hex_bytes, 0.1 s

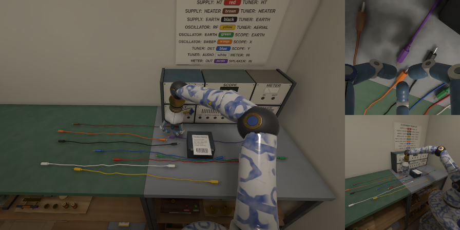R -4 565 566, -12 99 5, -13 3 -99, 18, tips 0 -17 133, 15 8 133, -15 9 133. Base. Head 1 39. Camera 619, 0 63 78, 100 0 0

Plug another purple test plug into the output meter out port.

8077FE848800800800DF6800800800800800800800800800800800800800800
